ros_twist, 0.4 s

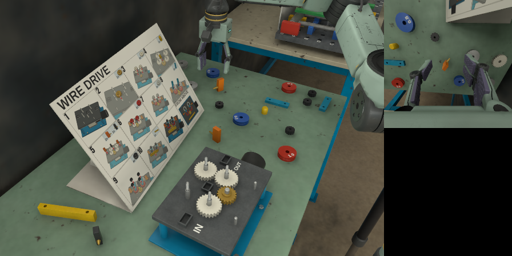R 697 -133 938, 0 1 -100, 100 9 0, 69. Base. Camera 300 706 1467, 38 -66 -65, -87 -49 0

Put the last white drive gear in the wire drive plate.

twist: {linear: {x: 0.236, y: -0.063, z: -0.045}, angular: {x: -0.01, y: 0.00, z: -0.14}}
gripper: {position: 0.069}
cmd_vel: {linear: {x: 0.000, y: 0.000}, angular: {z: 0.000}}
